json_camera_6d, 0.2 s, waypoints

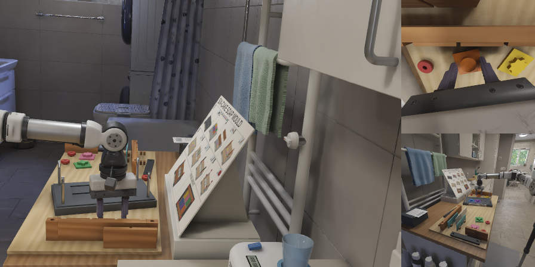R -226 223 1152, -7 96 25, -94 2 -34, 48. Camera 552, 7 -97 -25
{"arm": {"position": [-0.226, 0.223, 1.152], "rotation": [0.337, 0.262, -0.904, -0.939, 0.022, -0.344], "gripper": 0.048}}

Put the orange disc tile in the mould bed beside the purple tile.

{"arm": {"position": [-0.226, 0.223, 1.152], "rotation": [0.337, 0.262, -0.904, -0.939, 0.022, -0.344], "gripper": 0.008}}
